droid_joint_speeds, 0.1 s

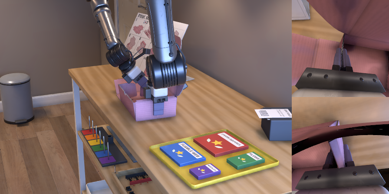R joints 8 0 -75 80 8 -81 78, 195 97 30, 0 0 -100, -7 -100 0, 20. L joints 16 59 -98 107 -39 -54 -64, 231 315 63, 64 -4 -77, -6 -100 0, 2. Torso joints 673. Base. Camera -397 -1339 645, 34 88 -34, 93 -36 -1

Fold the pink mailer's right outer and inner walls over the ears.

[-0.01, -0.02, 0.01, -0.02, -0.01, 0.00, 0.02, 0.88, 0.00, 0.01, 0.00, 0.00, 0.00, 0.00, 0.00, 1.00, 0.000, 0.000, 0.000, 0.00]
